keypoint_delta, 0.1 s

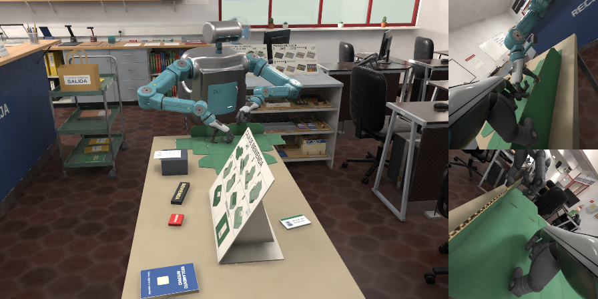R -14 716 1767, 1 100 -1, 99 -1 -12, 28, tips 16 17 107, 16 76 107, 6 44 74. L 93 653 1869, -18 96 -22, 60 28 75, 28, tips 17 -17 106, 16 -76 107, 6 -44 74. Base. Camera 715, 0 39 92, 100 0 0

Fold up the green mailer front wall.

R499512500493500504502500503t500499501i499502502m500500500 L499519465510500513511509522t499499499i499499500m500500500 B500500500
